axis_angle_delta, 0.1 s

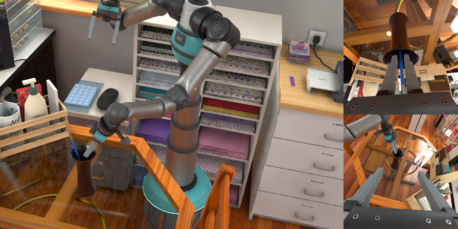R 368 -115 480, 53 62 -58, 81 -57 14, 80. L 565 165 209, 31 -35 -88, 75 66 0, 14. Camera 1040 1256 1274, -48 -64 -60, -83 56 8

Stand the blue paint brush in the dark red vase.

left position: -1.8 2.0 3.2; rotation: -0.77 -0.63 0.01 5.9; gripper: 5.4
